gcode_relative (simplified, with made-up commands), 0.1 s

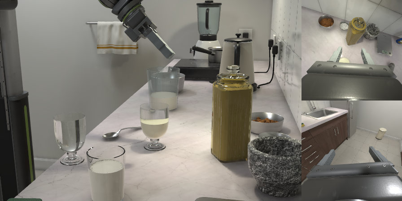R 616 -246 200, 81 44 -38, 51 -85 11, 110. L 360 786 256, 5 69 -72, 98 10 16, 61. Camera 1315 961 382, -94 -22 -25, -22 97 -1

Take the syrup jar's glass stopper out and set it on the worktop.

T2 G91 G1 X1.2 Y24.3 Z0.2 A2.0 B1.7 C-4.8 S57.1
